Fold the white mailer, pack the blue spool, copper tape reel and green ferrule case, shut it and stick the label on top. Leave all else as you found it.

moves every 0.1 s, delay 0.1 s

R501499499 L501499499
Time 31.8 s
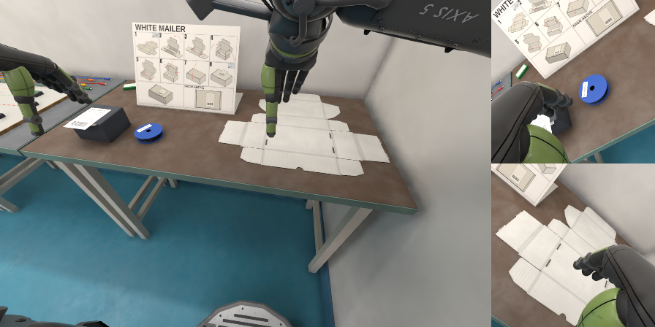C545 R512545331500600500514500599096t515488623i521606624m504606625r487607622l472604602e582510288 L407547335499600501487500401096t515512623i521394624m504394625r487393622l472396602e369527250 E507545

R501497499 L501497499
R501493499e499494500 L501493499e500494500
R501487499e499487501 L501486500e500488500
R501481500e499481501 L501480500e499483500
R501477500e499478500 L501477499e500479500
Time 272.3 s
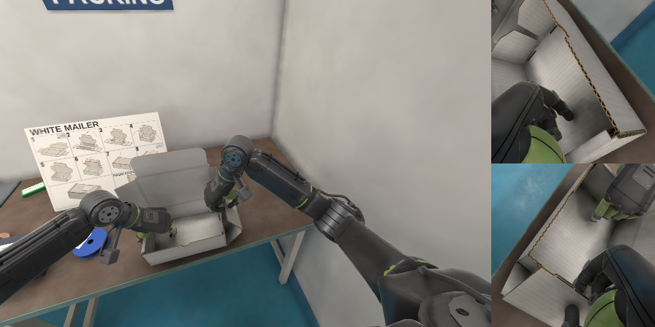C539 R485621342529594518408532479000t517534606i520548607m506545563r490543555l478542551e554599316 L429637328472595513409478466046t514497624i515416625m506456573r490460565l479461559e380585253 E482540

Rt500502499i502492493
R499499500t500501500i500498499
Rt500498500i500501501
R498496499500500500500t500499499
R495486498t500497499i500502500
R493475498500500502500t500499500i500501500e497482512
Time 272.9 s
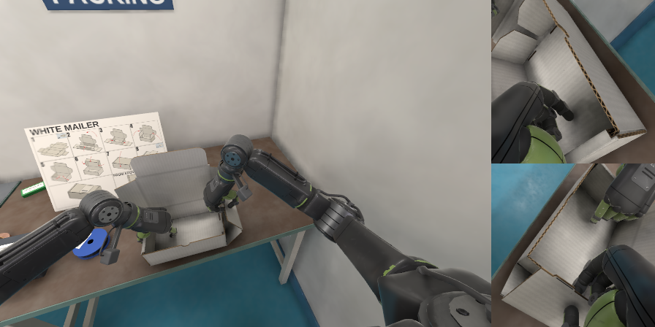C539 R484620341529594518408532479000t517532607i520549608m506545563r490543555l478542551e553598316 L429637328472595513409478465046t514497624i515416625m506456573r490460565l479461559e380585253 E482540

R496472498498498509500t500491500i499515500m500499503r500499502l500499501e509486508
R502475499497497516500t498481506i497526500m500499505r500498506l501498505
R506482499497497521500t498481512i496533511m500500506r500499504l500499504
R508487499496497523500t499475516i497534517m500500506r500497504l501498504
R510490499496496523500t500472510i498529513m500500505r500499505l500499504
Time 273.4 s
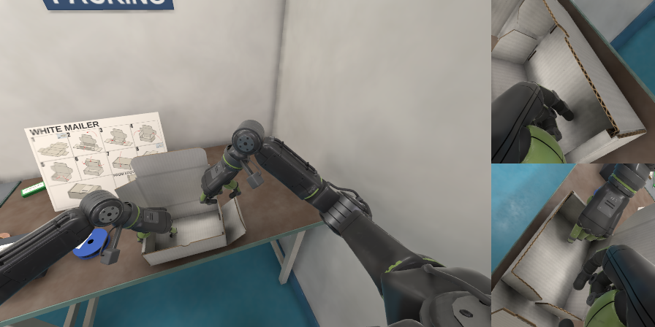C539 R483608340508598516404512475029t515516613i517574612m506545568r490541560l478540554e559596317 L429637328472595513409478466046t514497624i515416625m506456573r490460565l479461559e381585253 E482540

R510492500496496523500t501480505m500499504l501499504
R510494501496496523500t500491501m500499503
R511496501496496523500r500500502l500500502
R514499502496496522500l500500501
R517501503495496522500
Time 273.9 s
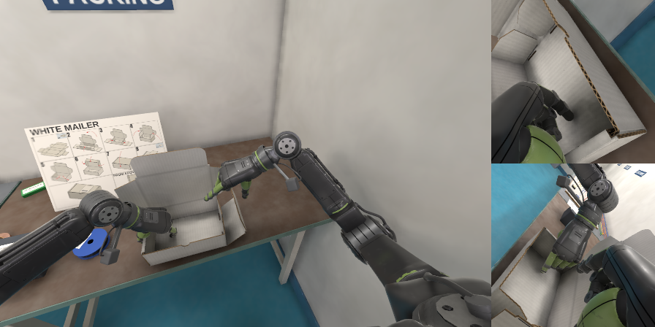C539 R487603339460591508412464468068t515490624i515603624m506544574r490540565l479539559e572608303 L429637328472595513409478465046t514497624i515416625m506456573r490460565l479461559e380585253 E482540

R521506505495496522500
R525511506494496522500
R525517506494495522500
R520522505494495522500
R511526503494495521500
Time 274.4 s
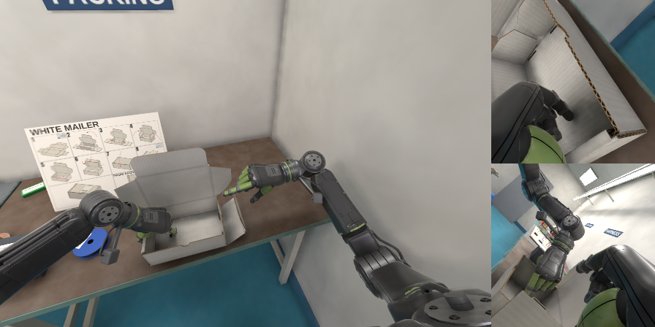C539 R497608341426567495438429467068t515491624i515603624m506543574r490540566l478539560e574618290 L429637328472595513409478465046t514497624i515416625m506456573r490460565l479461559e380585253 E482540

R503527501495496519500
R499517500497497511500
hold
hold
hold
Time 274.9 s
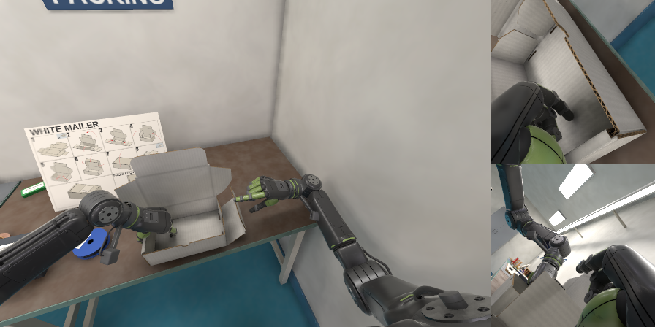C539 R499616341413548488457415470068t515491624i515603624m506543574r490540566l478539560e568621288 L429637328472595513409478465046t514497624i515416625m506456573r490460565l479461559e380585253 E482540

hold
hold
Rt499499500i500501500
Rt500498499i501502499
Rt500498499i500502499
hold
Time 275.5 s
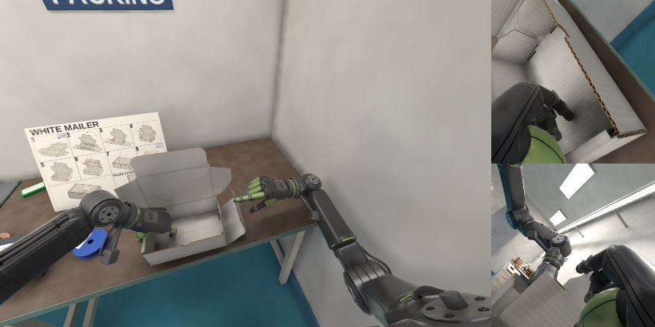C539 R499616341414549488457415469069t515488623i515602625m506543574r490540566l478539560e568621288 L429637328472595513409478465046t514497624i515416625m506456573r490460565l479461559e380585253 E482540

Rt500499500
hold
hold
hold
R492505499t500503501i500501500
R484510497499500499500
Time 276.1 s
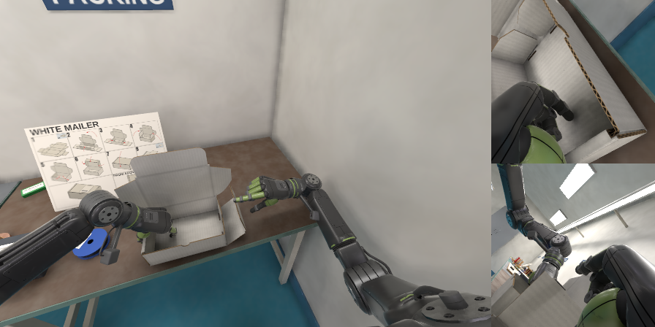C539 R499616341414549488457415469070t515488623i515602625m506543574r490540566l478539560e568621288 L429637328472595513409478465046t514497624i515416625m506456573r490460565l479461559e380585253 E482540

R481510496
R484507497
R488500497
R491493498
R492490498
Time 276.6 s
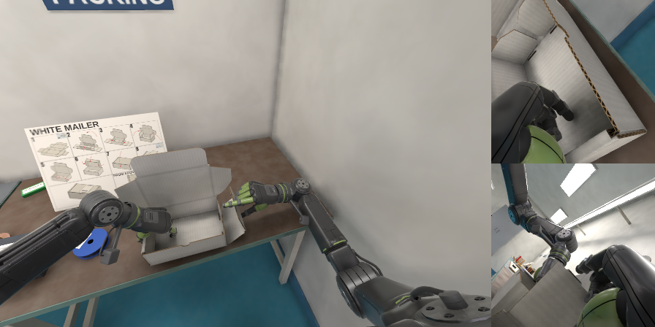C539 R491619339414549487456415470068t515490624i515602625m506543574r490540566l478539560e564622287 L429637328472595513409478465046t514497624i515416625m506456573r490460565l479461559e380585253 E482540

R491490498
R487492497
R483494496
R482497495
R483499495
